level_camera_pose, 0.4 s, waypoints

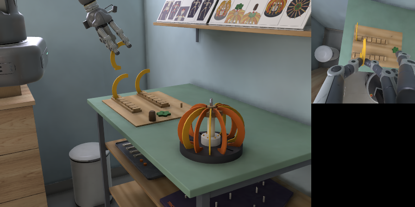R -191 164 1412, 38 92 12, 51 -9 -86, 0, tips 0 -12 175, 30 99 175, 0 10 178, -30 99 175. Base. Camera 414, -1 29 96, 100 3 0
R452541603538592512551491414000t500500500i500500500m500500500r500500500 B500500500

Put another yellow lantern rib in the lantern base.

R462518588535592519565490425000t500507497i500496502m500489496r500496502
